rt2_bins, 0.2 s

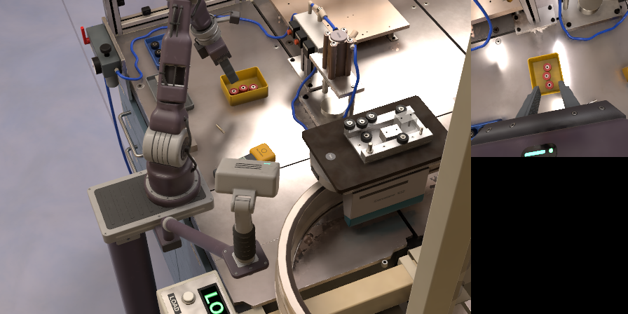R 375 325 91, 33 0 -94, -1 -100 -1, 43. Camera -138 -1146 1457, 22 64 -74, 93 -37 -4

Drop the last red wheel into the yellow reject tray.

0 118 118 156 128 128 128 156
